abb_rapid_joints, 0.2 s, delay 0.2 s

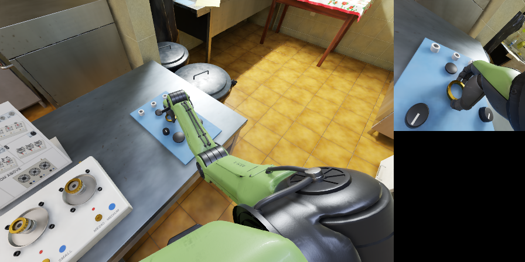R joints 34 0 65 -62 0, 672 -157 23, 0 0 -100, 100 0 0, 51, tips 15 15 124, 24 81 125, 6 80 125, -10 40 63. Torso joints 807. Base. Head -26 54. Camera 116 -32 672, 52 -25 -81, -44 -90 0
MoveAbsJ [33.9,0.2,65.0,-62.1,0.2], vmax, fine, tool0;
g_MoveTo 50.9;
Set_thumb [15.2,14.7,124.2];
Set_index [23.8,80.7,125.1];
Set_middle [6.1,80.5,124.7];
Set_ring [-9.9,40.3,63.0];
Set_torso [806.9];
Set_base [0.0,0.0,0.0];
Set_head [-25.9,54.5];

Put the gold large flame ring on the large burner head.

MoveAbsJ [35.2,0.1,72.9,-71.3,0.1], vmax, fine, tool0;
g_MoveTo 36.1;
Set_thumb [15.3,28.2,122.3];
Set_index [22.7,71.7,124.1];
Set_middle [6.1,72.0,123.3];
Set_ring [-9.9,40.4,58.3];
Set_base [0.1,0.0,0.0];
Set_head [-25.8,54.5];
